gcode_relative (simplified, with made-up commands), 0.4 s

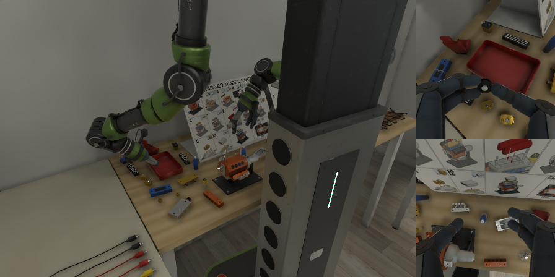R 309 -48 912, 15 9 -98, 26 -96 -5, 73, tips 0 -46 145, 12 44 147, -12 44 147. L 356 335 851, 53 -43 -73, -78 -58 -23, 14, tips 0 16 129, 12 -15 130, -12 -14 131. Base. Camera -519 488 1421, 79 -36 -50, -43 -90 -3

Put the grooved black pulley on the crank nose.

T1 G91 G1 X0.0 Y0.3 Z0.0 A0.0 B0.0 C0.0 S73.6
T2 G91 G1 X-85.4 Y-12.8 Z-8.4 A-8.4 B-12.7 C-20.7 S0.0
